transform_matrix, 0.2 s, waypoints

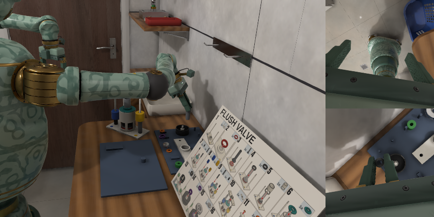R 605 -444 117, 10 -49 -86, -98 -19 -1, 17. L 456 161 201, 0 0 -100, 0 -100 0, 110. Base. Camera -426 -845 594, 82 41 -40, 46 -89 3
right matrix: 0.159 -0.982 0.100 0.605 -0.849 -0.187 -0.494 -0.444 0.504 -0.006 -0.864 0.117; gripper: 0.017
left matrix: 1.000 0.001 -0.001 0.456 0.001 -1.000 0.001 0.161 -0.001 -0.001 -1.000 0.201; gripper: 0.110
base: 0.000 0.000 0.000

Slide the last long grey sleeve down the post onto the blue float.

right matrix: 0.159 -0.983 0.093 0.590 -0.851 -0.184 -0.492 -0.402 0.501 0.000 -0.865 0.136; gripper: 0.011
left matrix: 1.000 0.001 0.000 0.456 0.001 -1.000 0.000 0.162 0.000 0.000 -1.000 0.201
